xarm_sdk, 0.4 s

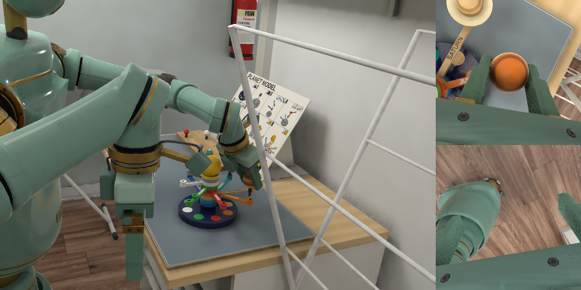R 338 -367 245, 0 0 -100, 0 -100 0, 110. L 607 48 137, 43 25 -87, 51 -86 0, 39. Base. Camera 353 -890 601, 16 92 -36, 99 -15 7
right.set_servo_cartesian([337.9, -366.9, 244.8, -179.9, -0.1, 0.0])
right.set_gripper_position(850)
left.set_servo_cartesian([607.2, 47.9, 137.2, 179.9, -29.8, 30.8])
left.set_gripper_position(301)
base.move(0.0, 0.0, 0.0)

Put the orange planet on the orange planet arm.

left.set_servo_cartesian([610.7, 49.1, 128.5, 179.8, -29.9, 30.8])
left.set_gripper_position(225)
base.move(0.1, -0.1, 0.0)
